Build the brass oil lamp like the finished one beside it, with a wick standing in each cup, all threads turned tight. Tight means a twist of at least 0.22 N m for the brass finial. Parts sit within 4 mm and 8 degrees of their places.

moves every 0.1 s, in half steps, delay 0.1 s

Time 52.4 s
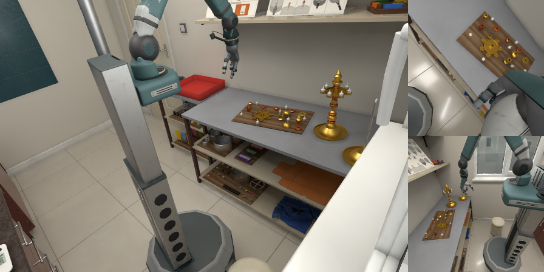C533 R508601547464580452548560564039t515509625i516584626m506544574e469474520

B499500507
B500500506
B500500505
hold
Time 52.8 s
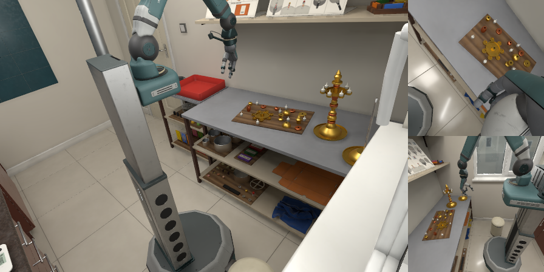C533 R507601549465580451546560565039t515509625i516584626m506544574e468474521

hold
hold
hold
hold
hold
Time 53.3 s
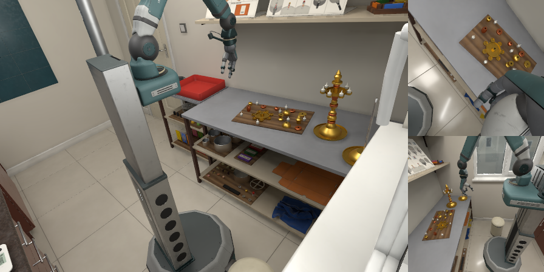C533 R507601549465580451546560565039t515509625i516584626m506544574e468474521

hold
hold
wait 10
B498500500
B488500498
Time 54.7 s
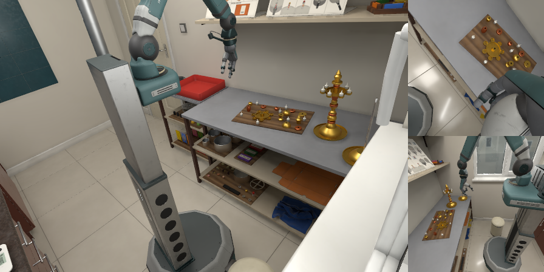C533 R507601549465580451546560565039t515509625i516584626m506544574e468474521

B472500496
B458500495
B451500495
B453500494
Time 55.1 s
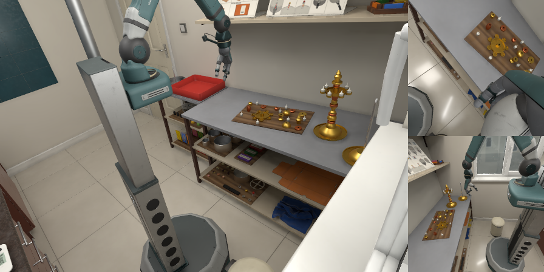C533 R495601538465580452547560565039t515509625i516584626m506544574e455474511

B462500495
B478500497
B494500503
B504500514
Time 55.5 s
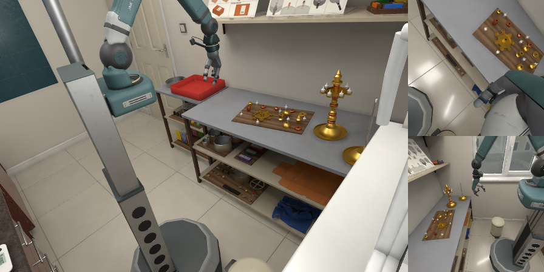C533 R486601531465580452548560564039t515509625i516584626m506544574e446474505

B509500530
R500500503 B512500545
B514501558
B515501566
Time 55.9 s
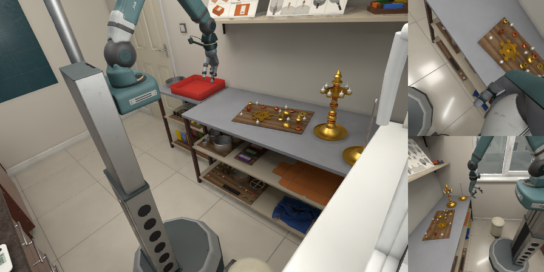C533 R482601545471580448540560570039t515509625i516584626m506544574e445474514

R500500503 B516501570
B517501570
B516501568
B514501561
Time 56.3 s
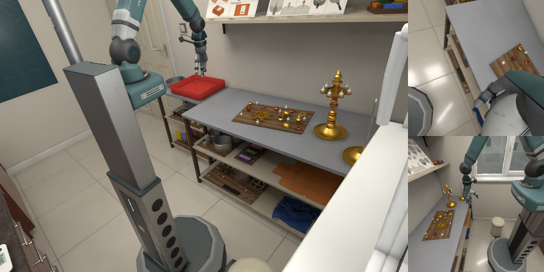C533 R470601567482580443524560576039t515509625i516584626m506544574e441474528

B512501551
R500500497 B509500537
B505500521
R503500498 B502500506
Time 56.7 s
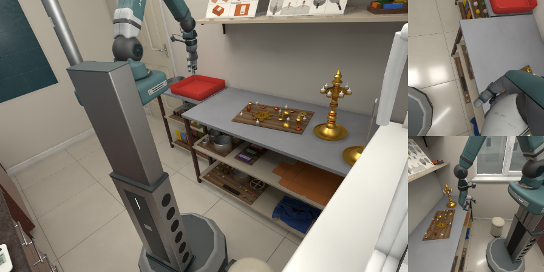C533 R461601577489580441515560579039t515509625i516584626m506544574e437474535

B503500494
B507500485
B511500476
R504502502 B515500468
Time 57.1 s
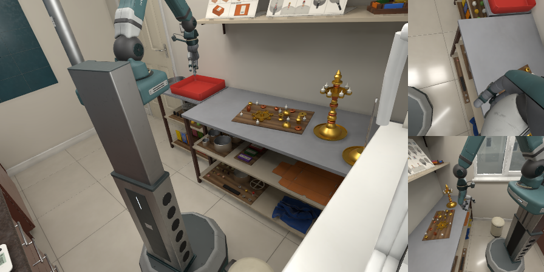C533 R466601577487580442518560578039t515509625i516584626m506544574e440474536

B519500459
B522499452
B526499444
B529499439
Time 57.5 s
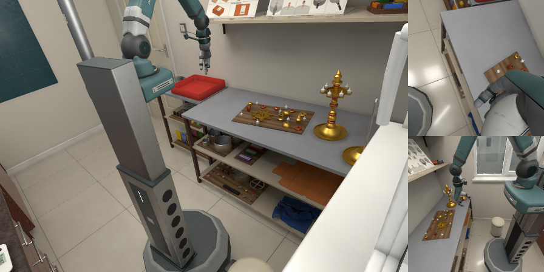C533 R484601575479580444529560575039t515509625i516584626m506544574e453474539

R503500500 B532498434
B533498428
B536497424
R500500497 B537497421
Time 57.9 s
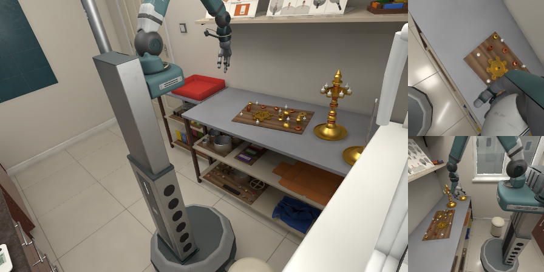C533 R510601568468580450544560567039t515509625i516584626m506544574e472474539

B538497419
B539497418
B540497416
B540497417
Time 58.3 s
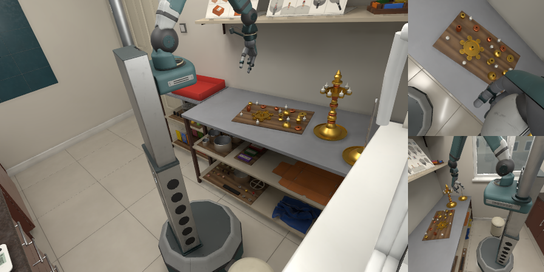C533 R538601553456580459559560554039t515509625i516584626m506544574e494474534

B539497419
B538497421
B536497424
B535497427
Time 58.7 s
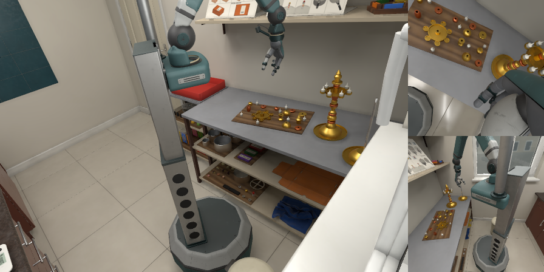C533 R564601529447580472571560537039t515509625i516584626m506544574e514474524

B532497432
B530498439
B527498446
B524498452
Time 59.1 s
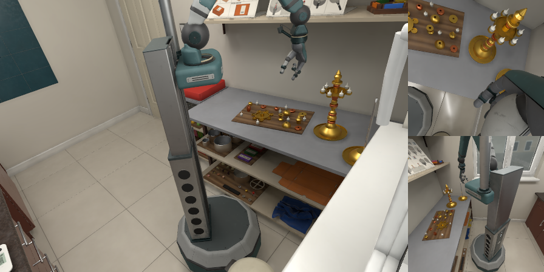C533 R576601512443580481576560525039t515509625i516584626m506544574e528474513

B520498458
R500500500 B516499466
B513499474
R497498502 B509499482
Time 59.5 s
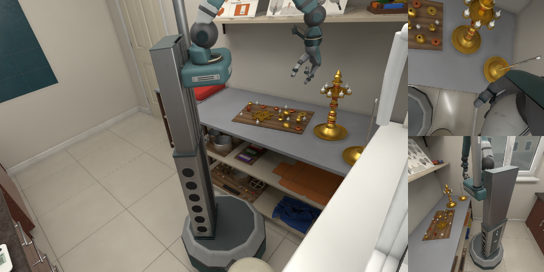C533 R583601499441580488578560516039t515509625i516584626m506544574e535474506

B504499490
R500500503
hold
hold
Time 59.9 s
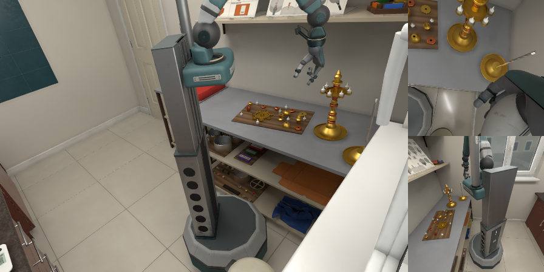C533 R583601498441580489579560515039t515509625i516584626m506544574e536474505

hold
B500500500
R500508500e500508500
R498520501e500520500
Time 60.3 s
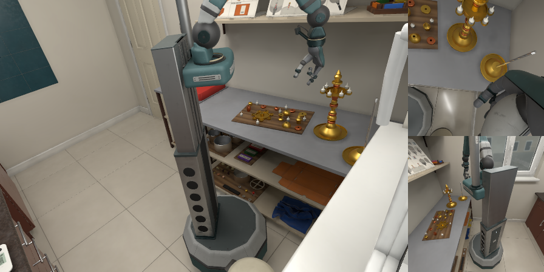C533 R584602498441580489579560515039t515509625i516584626m506544574e536475505

R500534500e500534500
R502546499e503544500
R500556500e507550500
R500550500e504546499
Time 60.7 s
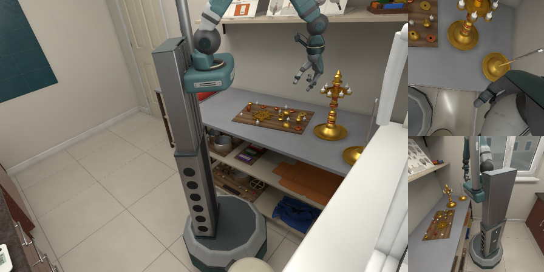C533 R584611498441580489579560515039t515509625i516584626m506544574e537484505

R500542500e500542500
R500540500e500542500
R500540500e500540500
R500538500e500540500
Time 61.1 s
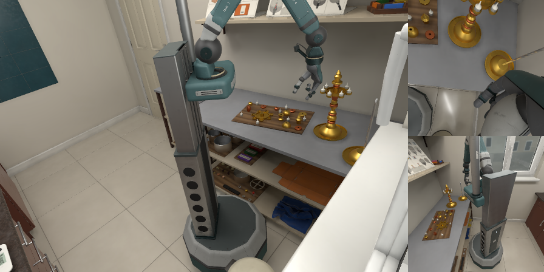C533 R584622498441580489579560515039t515509625i516584626m506544574e537493505

R500540500e500540500
R500538500e497540500
R500540500e497540500
R500536500e496540501
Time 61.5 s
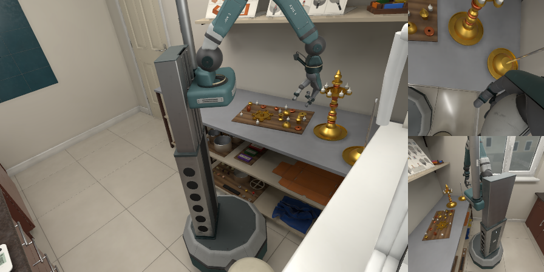C533 R584630498441580489579560515039t515509625i516584626m506544574e537502505

R499526498e491532502
hold
hold
R500500500
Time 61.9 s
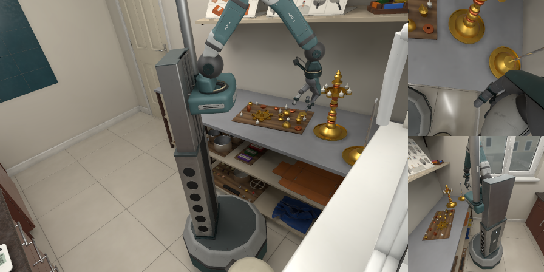C533 R583632498441580489579560515039t515509625i516584626m506544574e536506505

hold
hold
R501508512500498497500
R503518525499496496500
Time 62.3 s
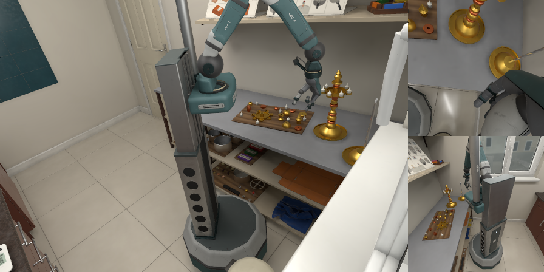C533 R584633499442580488579559515039t515509625i516584626m506544574e536506505

R505530544498494491500
R508540558498492487500
R509548573500490483500
R510554582501488482500
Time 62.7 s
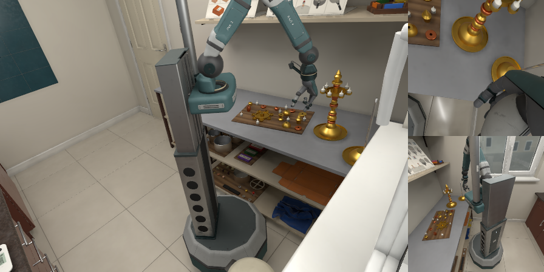C533 R586643512451586484583551521039t515509625i516584626m506544574e540508511

R511556586501488482500
R510558587503488480500
R510558587505490479500
R510558587506490481500
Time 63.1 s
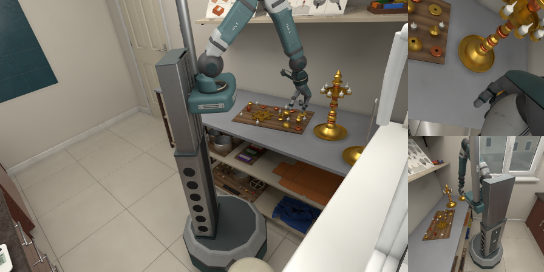C533 R588654528463591483587540528039t515509625i516584626m506544574e547514520

R511558589506490481500
R511558589509490481500
R509558590509492481500
R510558587511492482500
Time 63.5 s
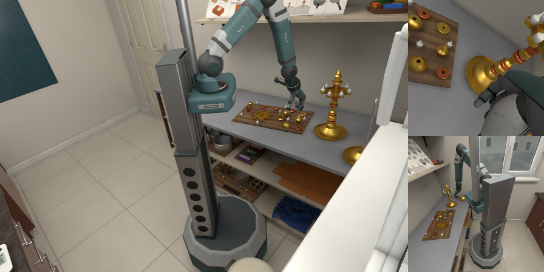C533 R591666546477596486589527537039t515509625i516584626m506544574e553524532

R510558587511492482500
R510558587513492483500
R510558587514494485500
R511558586515494484500
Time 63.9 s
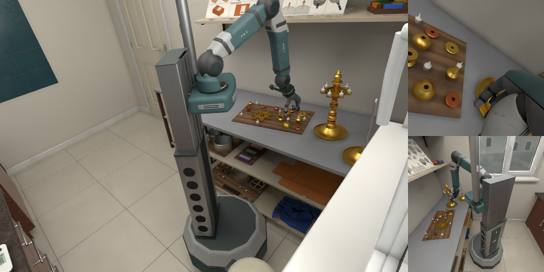C533 R593679565488599493589513543039t515509625i516584626m506544574e558537544

R510554577514494485500
R509546566513496488500
R507534550511498492500
R503522535506498495500
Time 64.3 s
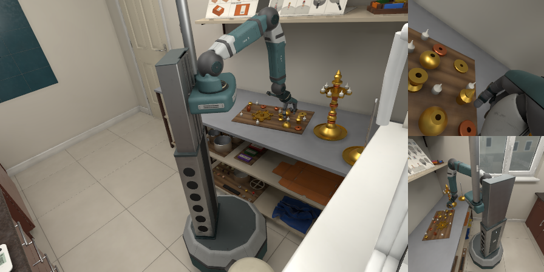C533 R595689579497600501588502547039t515509625i516584626m506544574e559549553

R500510517
R499502506502500499500
hold
R500500500
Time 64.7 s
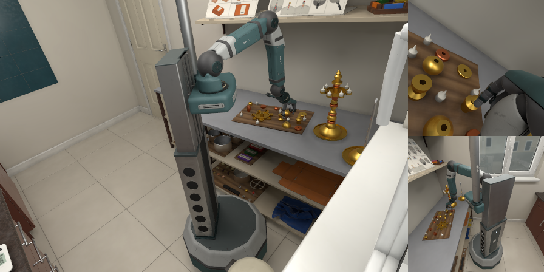C533 R595690581498600503588500547039t515509625i516584626m506544574e559551554

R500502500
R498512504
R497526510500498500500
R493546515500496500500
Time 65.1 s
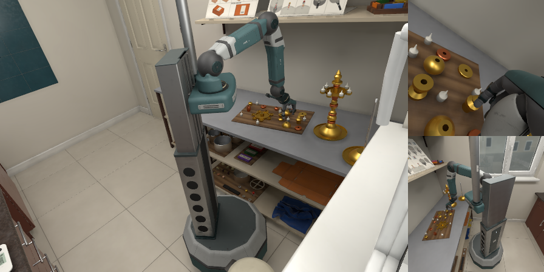C533 R595693582498600503588500548039t515509625i516584626m506544574e559554555

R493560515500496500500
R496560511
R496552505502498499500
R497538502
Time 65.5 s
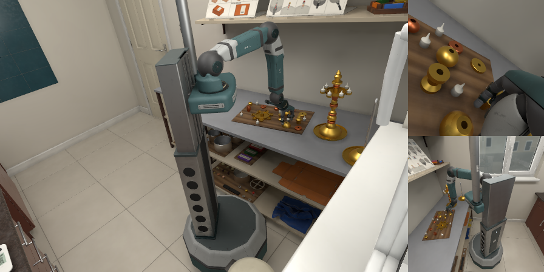C533 R594705585498600503587500550039t515509625i516584626m506544574e561566558

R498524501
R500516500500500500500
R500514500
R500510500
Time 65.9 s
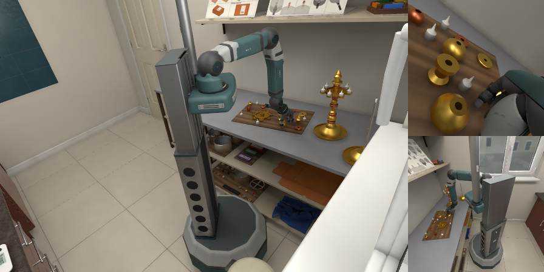C533 R594709585498600503587500550040t515509625i516584625m506544574e561570559

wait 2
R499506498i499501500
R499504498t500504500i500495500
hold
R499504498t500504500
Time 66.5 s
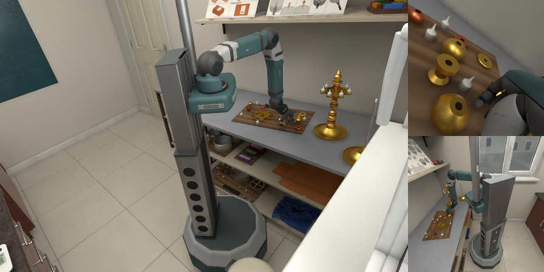C533 R594709585498600503587500550038t515510625i515582625m506544574e561570559

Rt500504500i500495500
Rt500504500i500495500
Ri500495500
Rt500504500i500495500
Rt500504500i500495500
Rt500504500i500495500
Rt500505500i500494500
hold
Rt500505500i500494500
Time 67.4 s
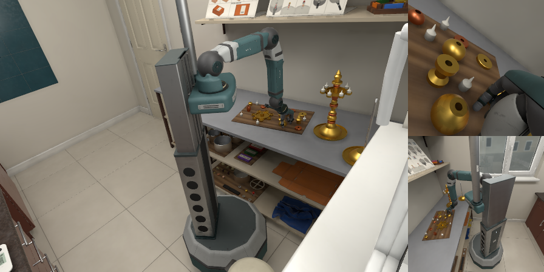C533 R594709585499600503587499550030t515515625i515576626m506544574e561569559

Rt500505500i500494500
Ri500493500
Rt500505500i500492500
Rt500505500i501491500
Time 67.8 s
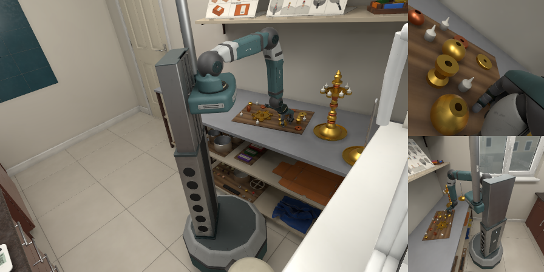C533 R594709585499600504587499550025t515519625i514574626m506543574e561569559

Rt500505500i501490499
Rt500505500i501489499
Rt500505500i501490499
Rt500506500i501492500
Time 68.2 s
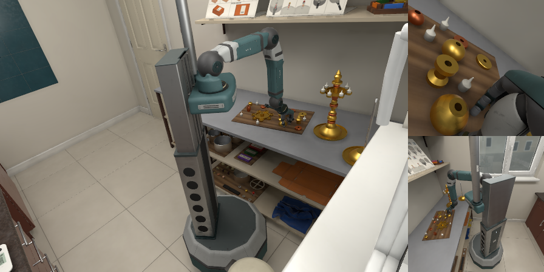C533 R594709585499600504587499550015t515524625i515565626m506543574e561569559

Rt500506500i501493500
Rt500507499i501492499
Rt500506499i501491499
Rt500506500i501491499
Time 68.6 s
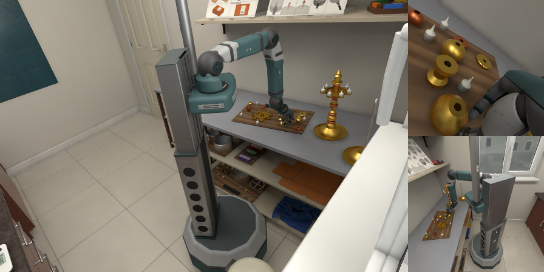C533 R594709585499600504587499550005t515531624i516559626m506543574e561569558

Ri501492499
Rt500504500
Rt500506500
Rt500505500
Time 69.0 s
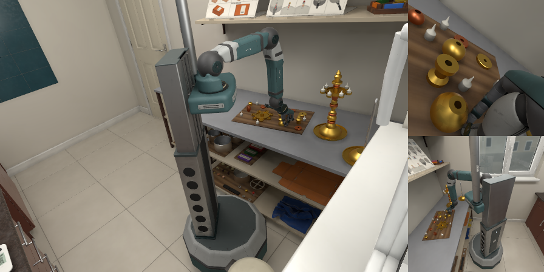C533 R594709585498600503587500550000t515536625i517552626m506543574e561569559

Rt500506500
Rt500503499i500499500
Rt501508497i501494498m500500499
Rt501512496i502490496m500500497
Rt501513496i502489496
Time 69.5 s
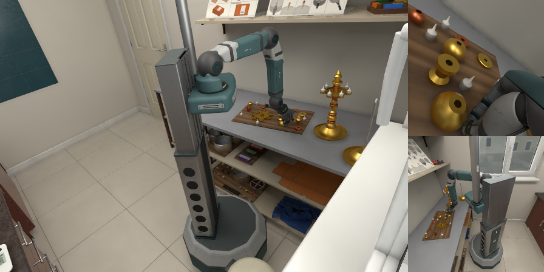C533 R594709585498600503587500550000t515539625i517550625m506544573e561569559

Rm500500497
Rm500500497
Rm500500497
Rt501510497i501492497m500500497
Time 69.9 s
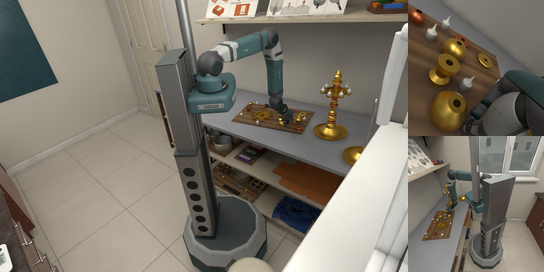C533 R594709585498600503587500550000t515539625i517549625m506544569e561569559

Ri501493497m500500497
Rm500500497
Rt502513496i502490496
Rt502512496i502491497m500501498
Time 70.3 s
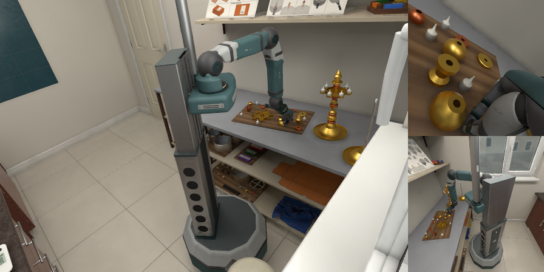C533 R594709585498600503587500550000t515539625i517549625m506544565e561569559

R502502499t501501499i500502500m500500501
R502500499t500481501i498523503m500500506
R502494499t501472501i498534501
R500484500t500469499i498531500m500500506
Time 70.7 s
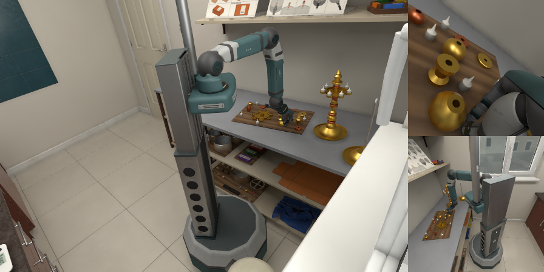C533 R594708585498600503587500550015t515525626i516566629m506544569e561569558

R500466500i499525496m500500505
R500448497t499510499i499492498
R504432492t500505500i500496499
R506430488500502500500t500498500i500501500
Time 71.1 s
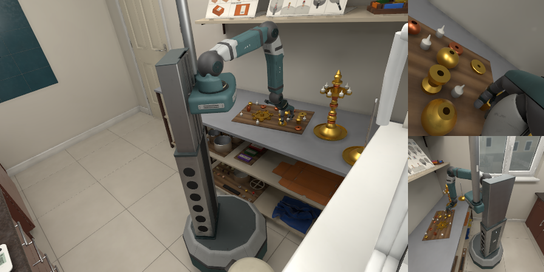C533 R594698584499600503587500550028t515517624i515577626m506544574e560559557

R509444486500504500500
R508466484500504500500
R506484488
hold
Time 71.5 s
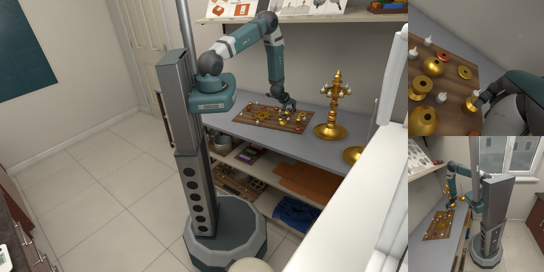C533 R596690581499600503588499548039t515510624i515584626m506544574e559551554

hold
hold
R500500500
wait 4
R496504505504504502500
R493510510507508502500
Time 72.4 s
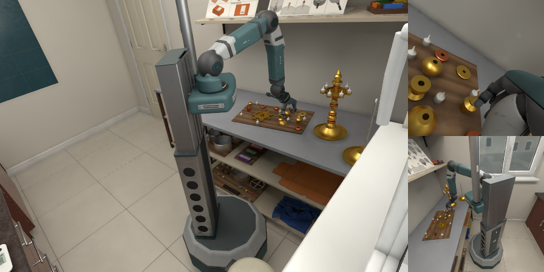C533 R596690582498600504589500546040t515509624i515584626m506544574e559551555

R489518518511510504500
R486522525514514505500
R483524527518518507500
R482528526519520509500
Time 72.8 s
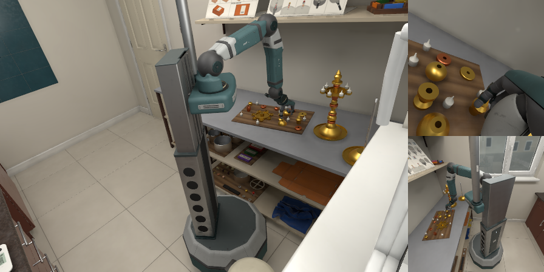C533 R593694587495599514593499537040t515509624i515584626m506544574e559556558

R485538523515516507500
R487546522511508504500
R489548516
R493546508503500500500
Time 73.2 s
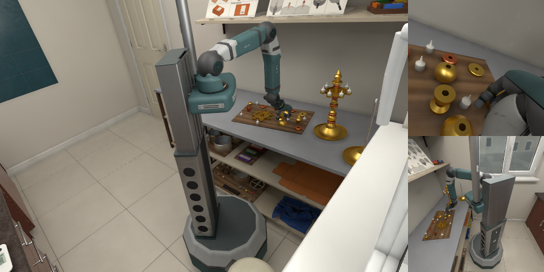C533 R589703592492597523595500530040t515509624i515584626m506544574e558566561

R498538501
R500528500
R500514500
hold
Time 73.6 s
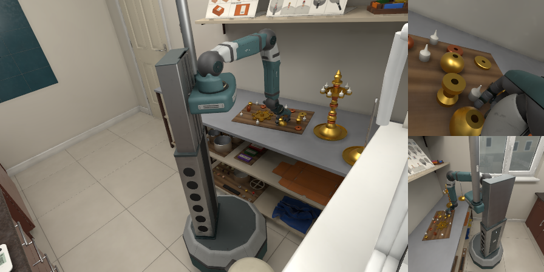C533 R589709592493597523595500530040t515509624i515584626m506544574e559571562

Rt500505500i500496500
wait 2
Rt500505500i500495500
hold
Rt500500501
Rt500499500i500495500
Ri500495500
Ri500495500
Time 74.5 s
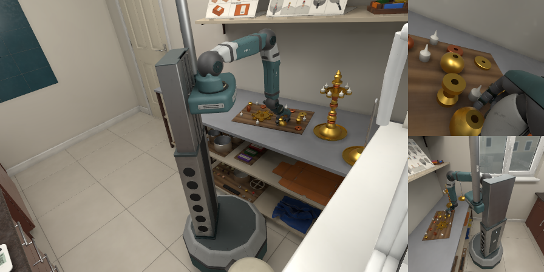C533 R590709592493597523595500530036t515511624i515579626m506544574e559571562

Ri500494500
hold
Ri501494499
Ri501493499
Ri500494500
Rt500504500i500497500
Rt501509500i501493499m500500497
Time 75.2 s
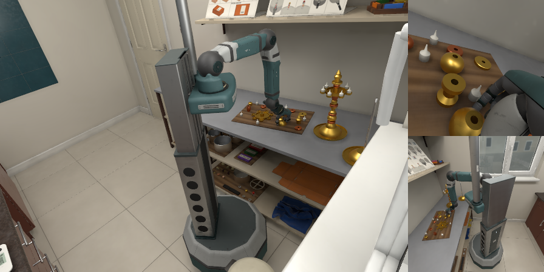C533 R590709592493597523595500530034t515510624i515574626m506544574e559571562

Rt500513499i501490498
Rm500500497
Rt500513499i501489498m500500497
Rm500500497
Rm500500497
